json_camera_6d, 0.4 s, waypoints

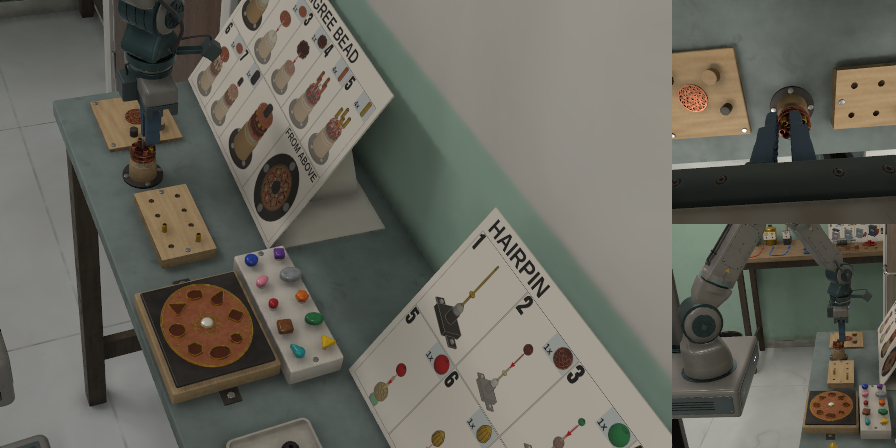R -279 -138 1380, -15 70 70, 42 69 -60, 11. Base. Camera 984, 15 -70 -70
{"arm": {"position": [-0.279, -0.138, 1.380], "rotation": [0.898, -0.202, 0.391, 0.415, 0.686, -0.598], "gripper": 0.011}, "base": [0.000, 0.000, 0.000]}

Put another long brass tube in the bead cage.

{"arm": {"position": [-0.267, -0.122, 1.342], "rotation": [0.898, -0.203, 0.391, 0.415, 0.686, -0.597], "gripper": 0.016}, "base": [0.000, 0.000, 0.000]}
